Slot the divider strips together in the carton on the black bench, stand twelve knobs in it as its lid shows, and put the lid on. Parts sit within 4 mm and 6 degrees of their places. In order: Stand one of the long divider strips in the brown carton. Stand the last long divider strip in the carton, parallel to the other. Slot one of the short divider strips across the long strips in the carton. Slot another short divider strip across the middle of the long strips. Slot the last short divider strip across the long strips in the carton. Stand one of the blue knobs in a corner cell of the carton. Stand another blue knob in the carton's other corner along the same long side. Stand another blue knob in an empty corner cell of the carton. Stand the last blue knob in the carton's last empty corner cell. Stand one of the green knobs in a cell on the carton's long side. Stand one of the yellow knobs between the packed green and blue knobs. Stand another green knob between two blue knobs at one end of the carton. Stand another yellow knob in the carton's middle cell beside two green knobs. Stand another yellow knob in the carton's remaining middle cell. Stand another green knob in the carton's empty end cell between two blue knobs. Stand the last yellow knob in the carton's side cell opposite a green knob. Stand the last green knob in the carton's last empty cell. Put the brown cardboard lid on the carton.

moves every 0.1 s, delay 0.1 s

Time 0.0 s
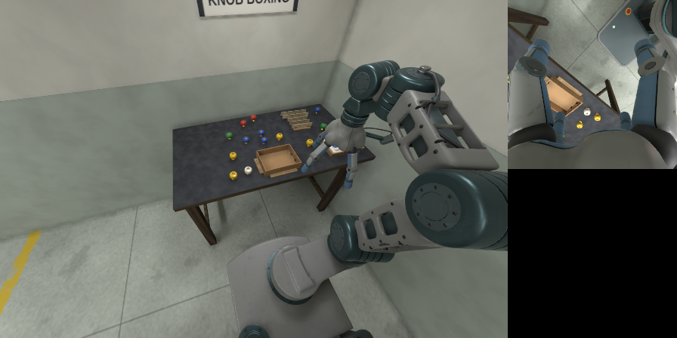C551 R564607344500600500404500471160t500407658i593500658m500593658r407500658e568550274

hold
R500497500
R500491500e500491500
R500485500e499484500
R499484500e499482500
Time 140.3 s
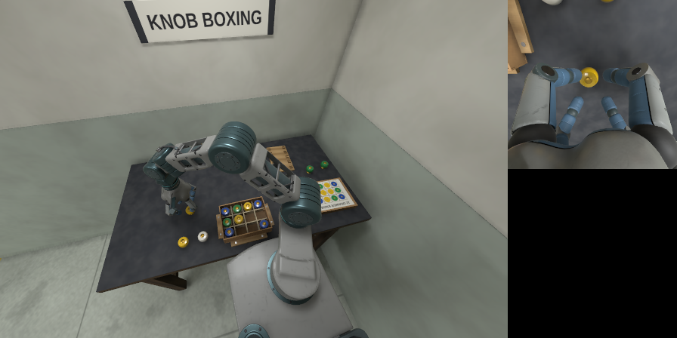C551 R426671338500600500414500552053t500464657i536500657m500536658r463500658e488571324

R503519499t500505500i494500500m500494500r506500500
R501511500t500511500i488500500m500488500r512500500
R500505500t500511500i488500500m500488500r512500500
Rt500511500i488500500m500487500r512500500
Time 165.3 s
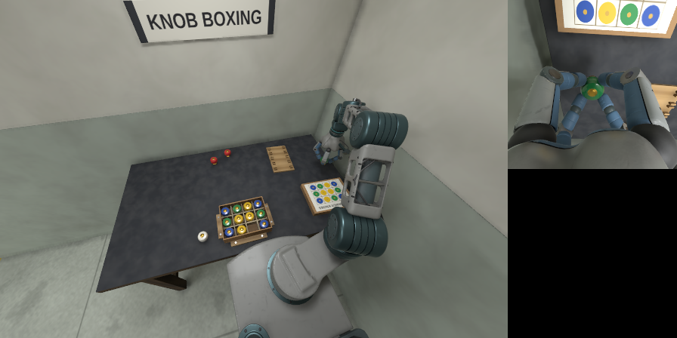C551 R590661398501600497414502551034t500474657i526500658m500527657r473500658e577569336

R458497462496500499500
R456500462495500500500
R457501463495500500500
R457500462496500500500
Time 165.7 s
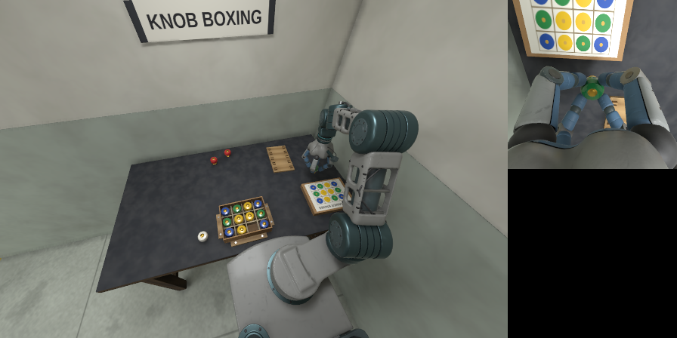C551 R573659383503600492414506551034t500474657i526500658m500527657r473500658e570561325

R456500462496500499500
R457500462496500499500
R457500463495500500500
R457500463495500500500
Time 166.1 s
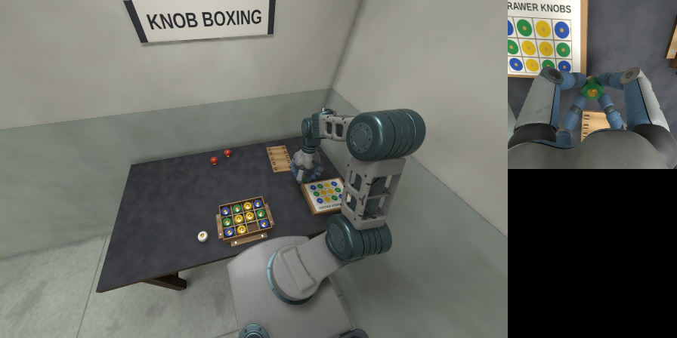C551 R555659367504599488415510551034t500474657i526500658m500527657r473500658e563556316

R457500463495500500500
R456501462496500500500e491498488
R457500462496500500500
R457500462495500499500
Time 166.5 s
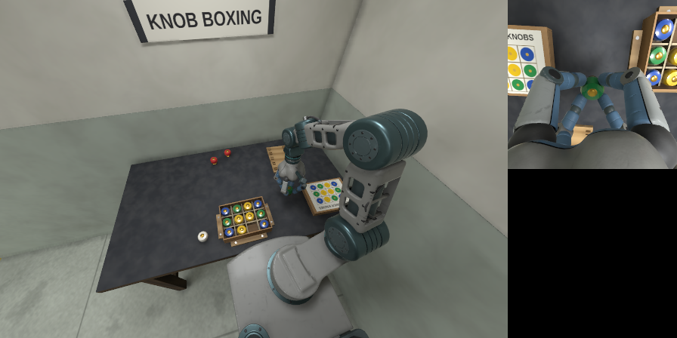C551 R537660351505598482415514550034t500474657i526500658m500527657r473500658e559553310

R456500463495500500500
R456501463496500500500
R457500462496500500500
R457502463495500500500
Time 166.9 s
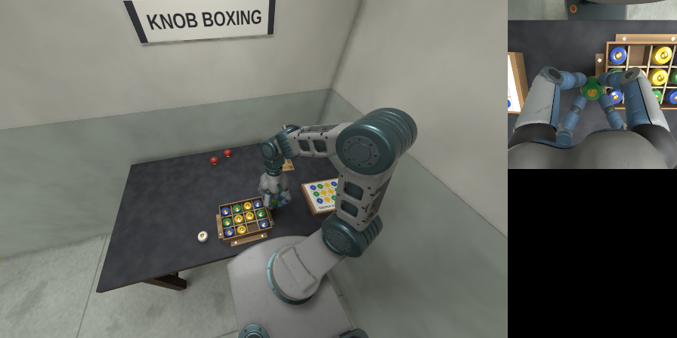C551 R519660335507597477415517550034t500474657i526500658m500527657r473500658e554552308

R457504463495500500500
R462509467496500500500
R470514474497500500500e476508508
R481514484497500500500e482508506
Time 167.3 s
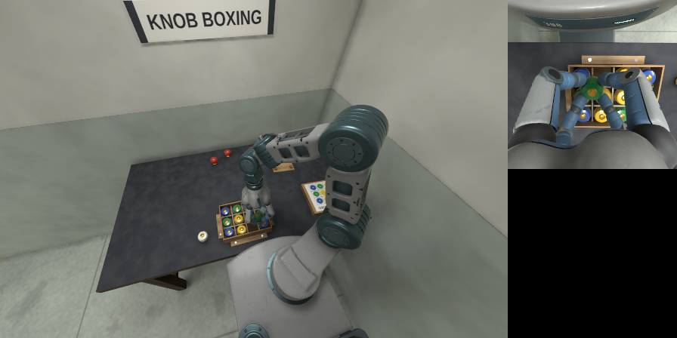C551 R503662321508596472415521548034t500474657i526500658m500527657r473500658e545553311

R492507493
hold
R499500501
hold
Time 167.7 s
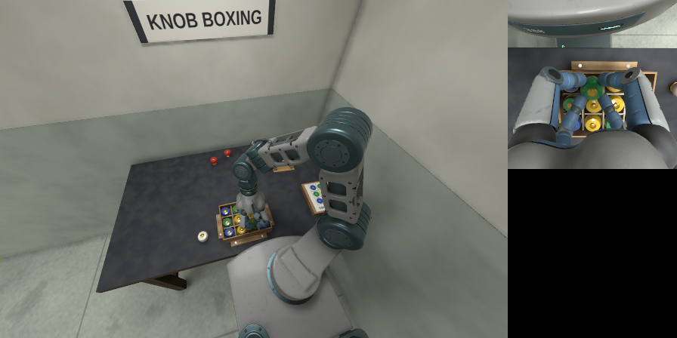C551 R499665318508595470415522548034t500474657i526500658m500527657r473500658e540555312

hold
hold
R499508500
R498516500
R498517500
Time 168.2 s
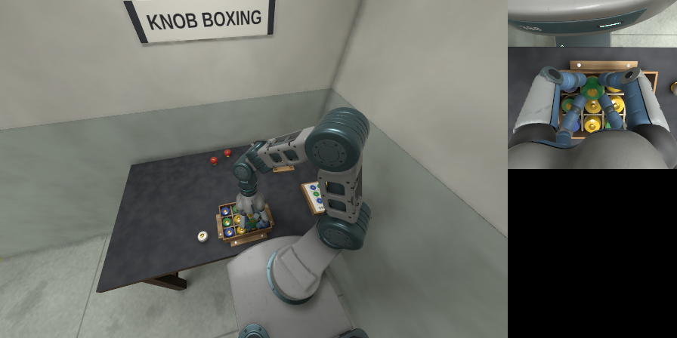C551 R499669318508595470415522548034t500474657i526500658m500527657r473500658e538556314

R500513500t500507497i485500494m500486494r515500494
R500508500t500502499i495500498m500495498r505500498
R500504500t500499500i501500500m500501500r499500500
Rt500497500i503500500m500503500r497500500
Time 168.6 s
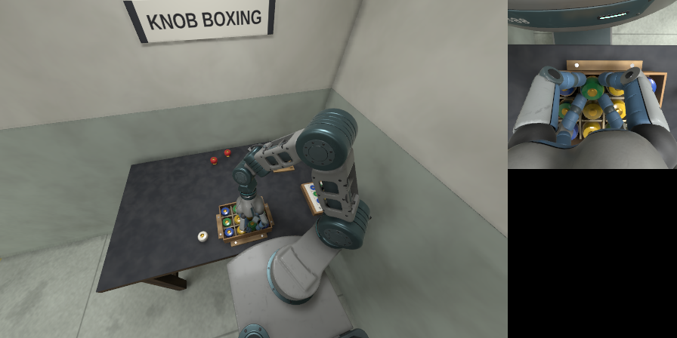C551 R498673318508595470415522548036t500473657i527500658m500527657r473500658e536557315

Rt500496500i504500500m500504500r496500500
R500500500
Ri504500500m500503500r497500500
hold
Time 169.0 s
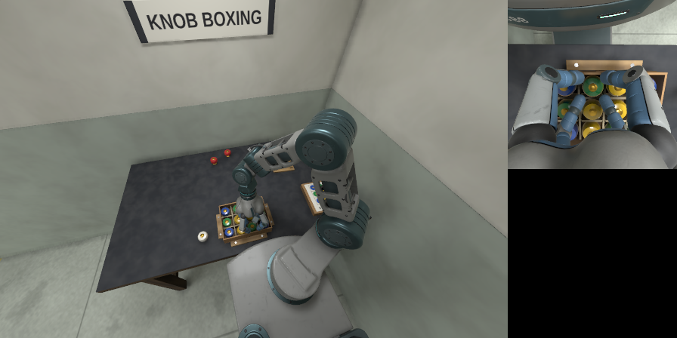C551 R498673318508595470415522548043t500469657i531500658m500531658r469500658e536557315

Rt500499501
R500496500t500495501i504500500m500504500r496500500
R500489500
R500482500501499501500
R500476501501496501500
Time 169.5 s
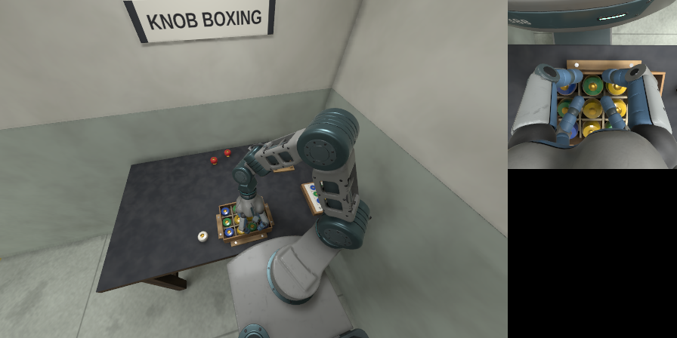C551 R498671318508595470415522548051t500465658i535500658m500535658r465500658e537557315

R499478501503491502500
R498484501504486503500
R498489501505484503500
R498490502505484504500
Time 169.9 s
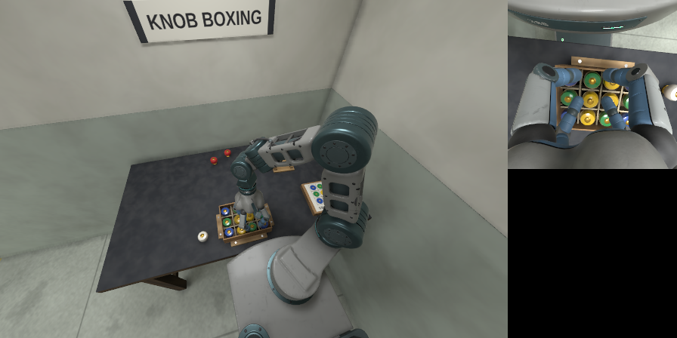C551 R498662318508597475409517538053t500464658i536500658m500536658r464500658e542553310

R498491503505484504500
R496492504506483504500
R495494506506483504500
R495496507506484504500
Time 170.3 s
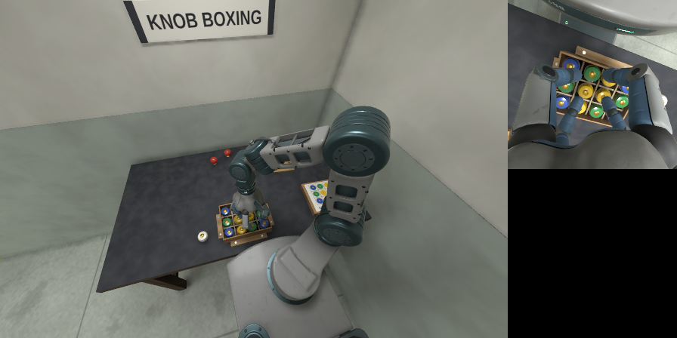C551 R497658320507599484402509516053t500464658i536500658m500536658r464500658e545552307

R494498508506484504500
R493499508506484504500
R494501508505484504500
R495502507505484504500
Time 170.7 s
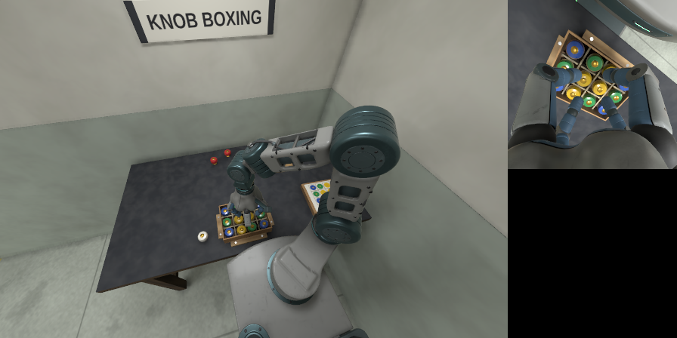C551 R494657323503600494400503493053t500464658i536500658m500536658r464500658e547551306

R496502505504488503500
R498500502503494501500
hold
R500500500
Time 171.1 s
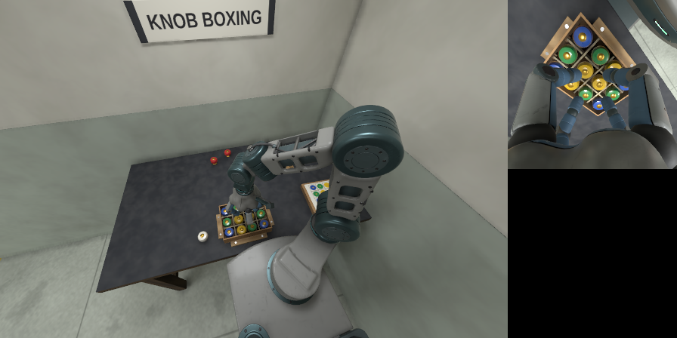C551 R492658326500600500403500476053t500464658i536500658m500536658r464500658e547550306

hold
Rt500499500i501500500m500501500r499500500
Rt500485503i515500503m500516503r484500503
Rt500455501i545500501m500545501r455500501
Rt500431489i569500489m500568490r431500489
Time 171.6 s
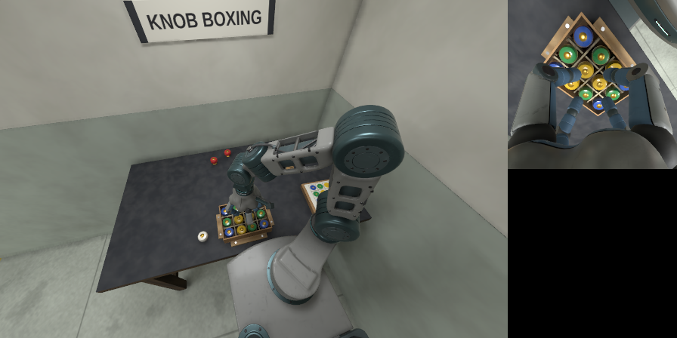C551 R492658326500600500403500476061t500460659i540500659m500540658r460500659e547550306

Rt500436479i569500478m500568479r432500478
Rt500459480m500546479r454500479
hold
hold
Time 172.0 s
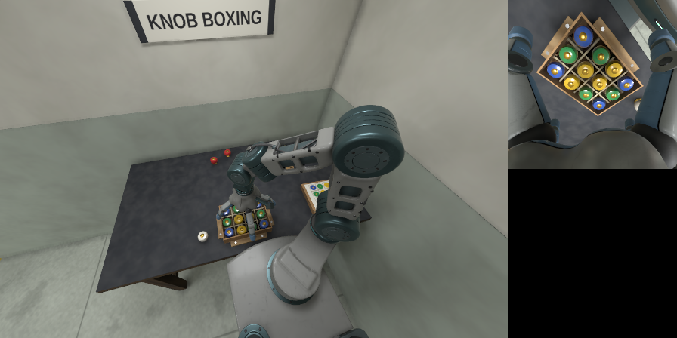C551 R492658326500600500403500476160t500384643i614500645m500614645r386500645e547550306

Rt500499499
Rt500502501i501500500m500500501r501500500
Rt500524517i487500510m500486511r513500510
Rt500558528i455500525m500454526r545500525
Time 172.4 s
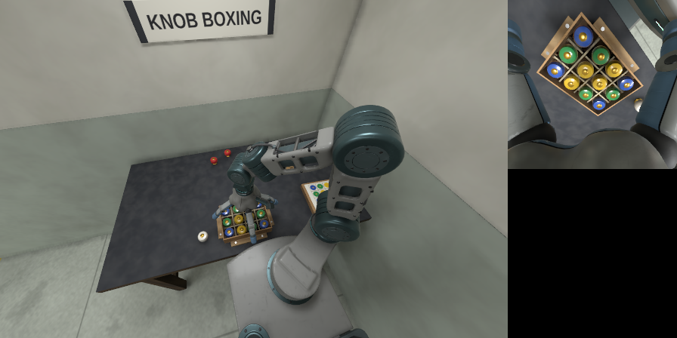C551 R492658326500600500403500476160t500380641i621500640m500621640r379500640e547550306

Rt500590523i428500527m500428527r572500528
Rt500606498i422500517m500422517r579500518
Rt500594474i447500506m500447505r554500506
Rt500557474
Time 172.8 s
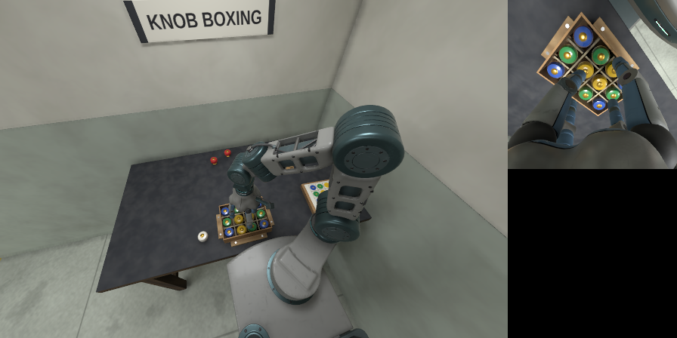C551 R492658326500600500403500476038t500489664i547500669m500547670r453500670e547550306

Rt500524485i491500499
Rt500502498i493500497m500493497r507500497
Rt500492505i486500486m500487486r510500487
Rt500486508i490500469m500484468r509500468
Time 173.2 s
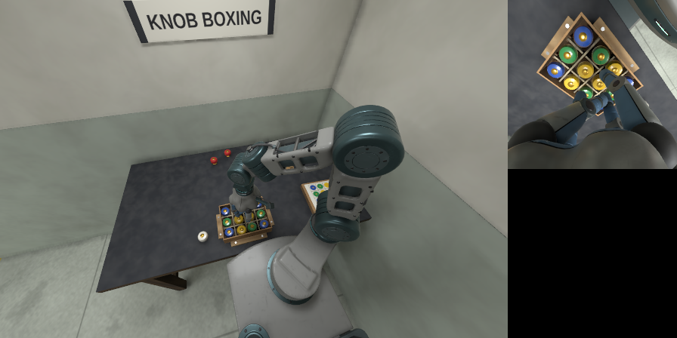C551 R492658326500600500403500476000t500522647i528500667m500533668r472500667e547550306

Rt500481509i496500464m500487459r506500460
Rt500485506i502500470m500492466r501500472
Rt500492503i501500485m500496481r499500483
Rt500494502i504500496m500502493r497500494
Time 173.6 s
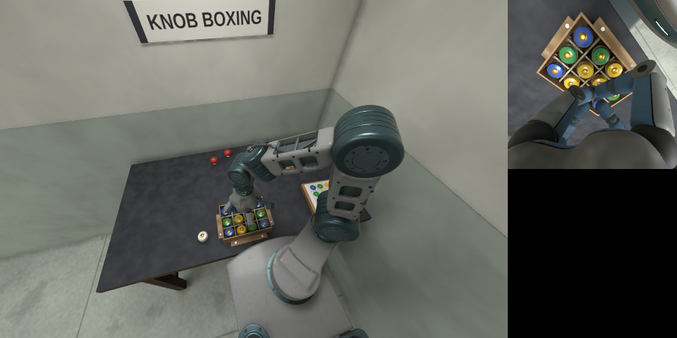C551 R492658326500600500403500476000t500504656i520500630m500520629r481500630e547550306

Ri501500496m500501496r498500496
R498501499t500498501
R491506495
R482512490
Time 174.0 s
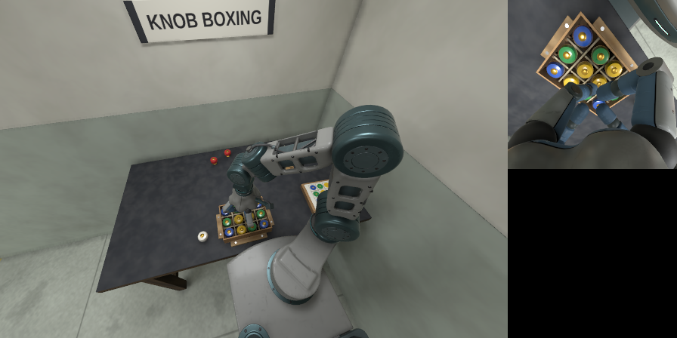C551 R492658325500600500403500476002t500500657i521500625m500521624r479500625e547550306

R475517486
R471519484e469509504
R474518486e472510501
R482517489499500501500
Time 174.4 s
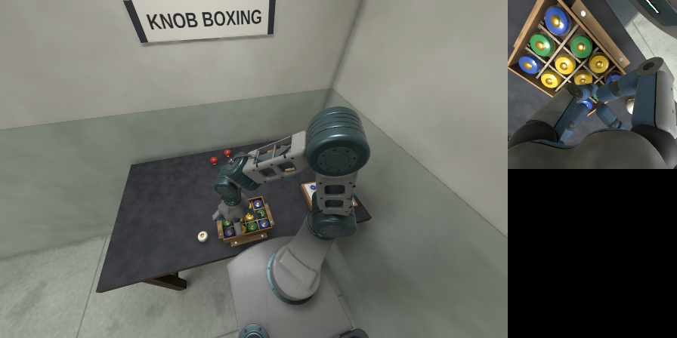C551 R481665319501600500403501476002t500500657i520500625m500521624r479500625e536552308

R490518494
R497519499
R500515500
R500509500
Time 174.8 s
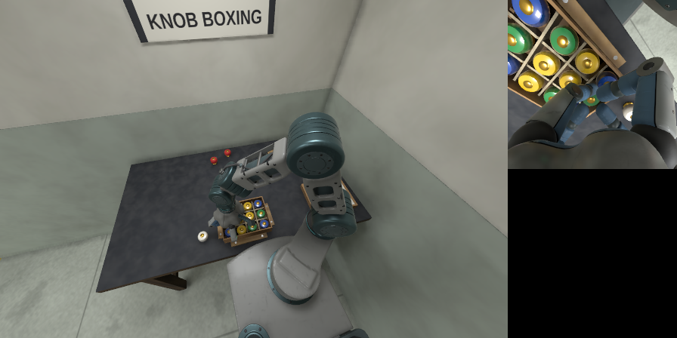C551 R478673317500600500403500476001t500500657i520500625m500521624r479500625e528556309

R500504502
R499501504
R499499504
R499499503
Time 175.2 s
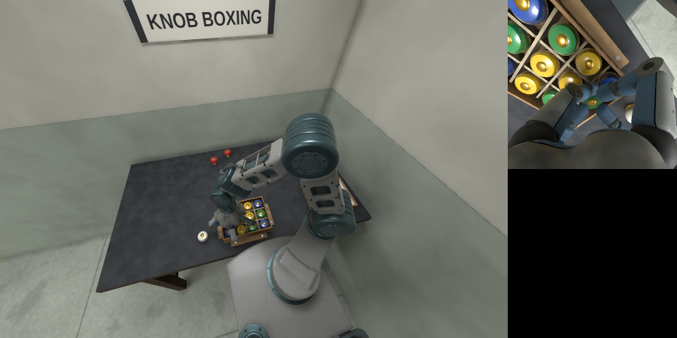C551 R477675318500600499403500476001t500500657i520500625m500521624r479500625e526557310

R499500503
R500500503
R500500502
hold
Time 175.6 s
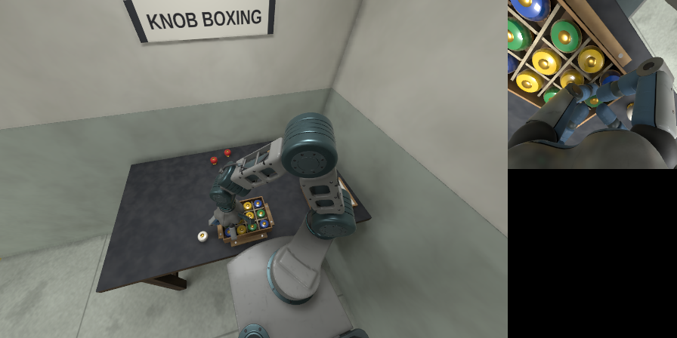C551 R477674319500600499403500476001t500500657i520500625m500521624r479500625e526557310

R500498498
R501495496
R501489496
R501485499
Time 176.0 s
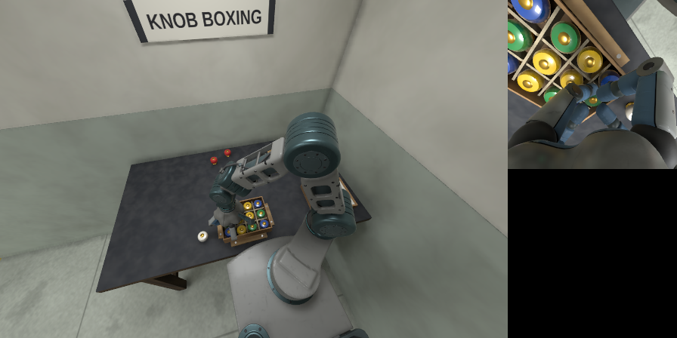C551 R477673319500600500403500476001t500500657i520500625m500521624r479500625e527556310

R500489500
hold
hold
hold
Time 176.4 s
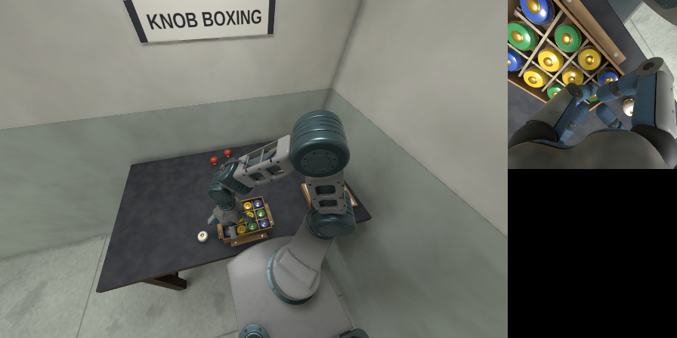C551 R477669318500600500403500476001t500500657i520500625m500521624r479500625e530555309

R501498500
R502486501
R506473503
R518470509
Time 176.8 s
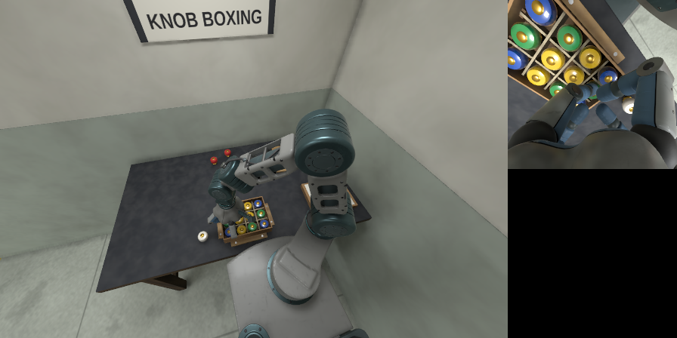C551 R478665319500600500403499476001t500500657i520500625m500521624r479500625e531554309

R531475515
R535487516
R530498514501500499500
R517503508
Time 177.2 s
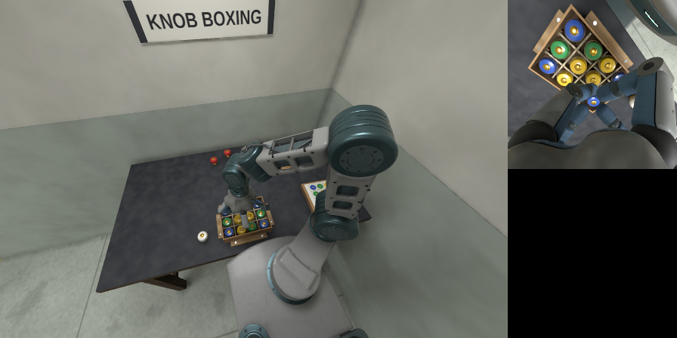C551 R490657324499600500403499476001t500500657i520500625m500521624r479500625e545551306

R506501503
R501500501
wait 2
Rt500493503i503500505m500503505r497500505
Rt500462510i524500522m500523522r477500522
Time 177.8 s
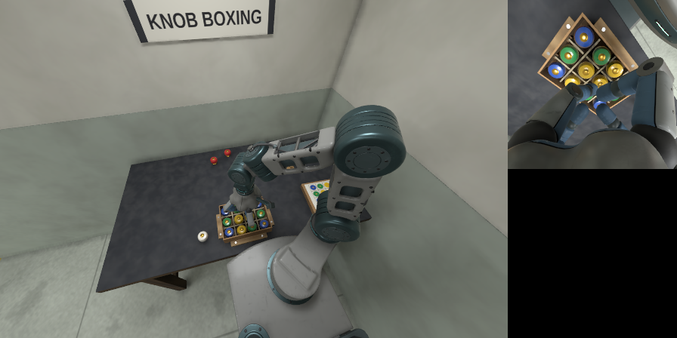C551 R493658326500600500403500476001t500500657i520500625m500521624r479500625e548550305

Rt500422505i563500529m500562529r437500529
Rt500402486i583500514m500583515r417500514
Rt500422475i574500495m500574496r426500495
Rt500456477
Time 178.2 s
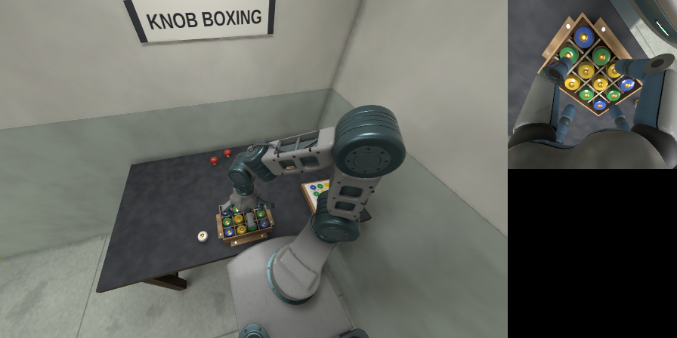C551 R493658326500600500403500476130t500425664i574500655m500573655r426500655e548550305

Rt500481486i523500488m500523488r477500488
hold
hold
Rt500505505i499500502m500498502r501500501
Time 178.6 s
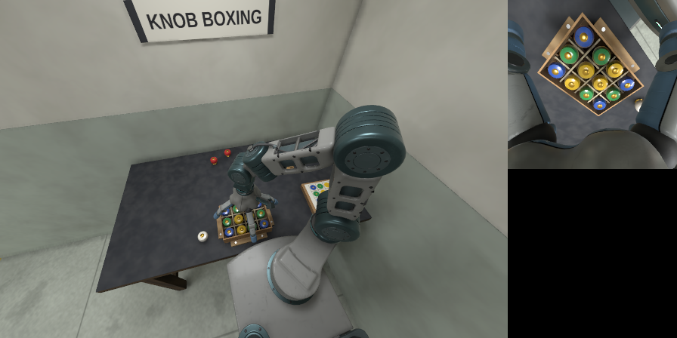C551 R493658326500600500403500476160t500380640i619500641m500620641r382500641e548550305

Rt500536522i480500515m500477516r520500515
Rt500572528i441500528m500441528r559500528
Rt500599515i422500525m500422525r578500525
Rt500608484i430500513m500431513r569500513
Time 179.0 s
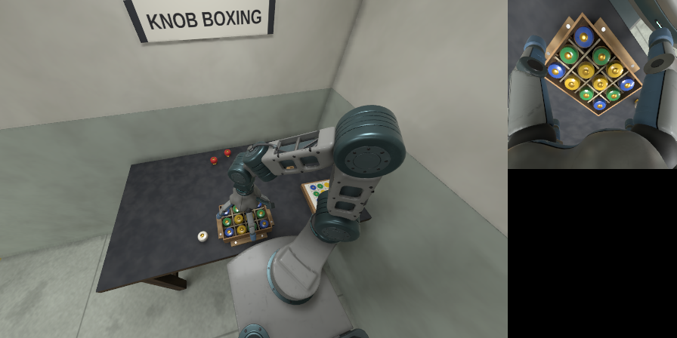C551 R493658326500600500403500476160t500416662i600500655m500599656r401500656e548550305

Rt500579473
hold
Rt500508494i492500499m500492498r508500499
Rt500499501i485500492m500489493r511500493
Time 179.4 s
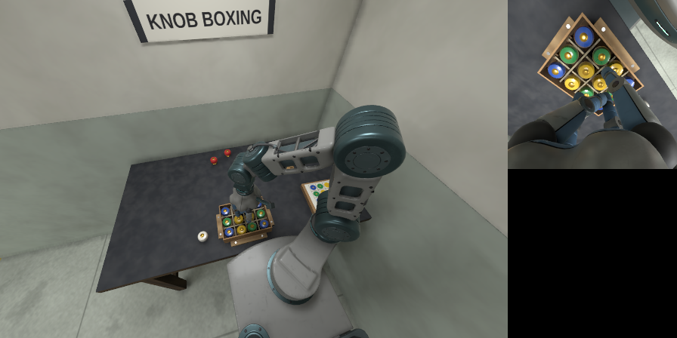C551 R493658326500600500403500476000t500522647i533500669m500535669r467500669e548550305

Rt500489506i489500480m500486479r511500479
Rt500484508i493500463m500484462r511500462
Rt500479510i500500466m500491461r502500462
Rt500484507i503500478m500493473r497500478
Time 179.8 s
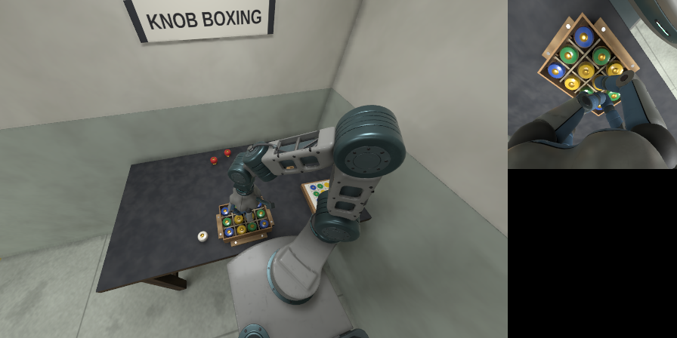C551 R493658326500600500403500476000t500516650i518500651m500529655r482500650e548550305

Ri503500491m500501489r497500491
Rt500497500i503500497m500502496r497500496
Ri501500496m500500495r499500496
R495503497t500499500i500500496m500499496
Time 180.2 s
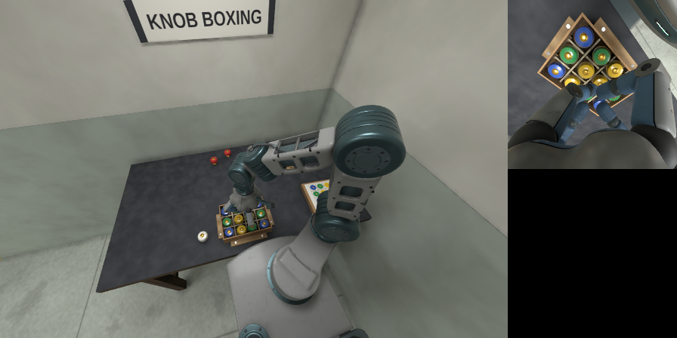C551 R493658326500600500403500476003t500500657i521500629m500522628r480500627e548550305

R487508493t500501500
R478514488
R471519484
R470520484
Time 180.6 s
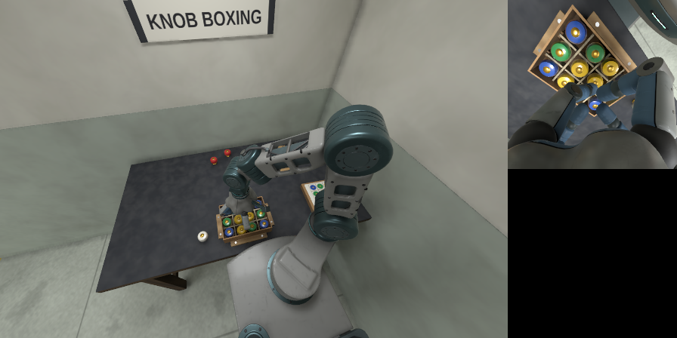C551 R488661323500600500403500476002t500500657i521500625m500521625r479500624e542551307

R475518487499499501500e472509502
R484517491
R494519496
R498518499
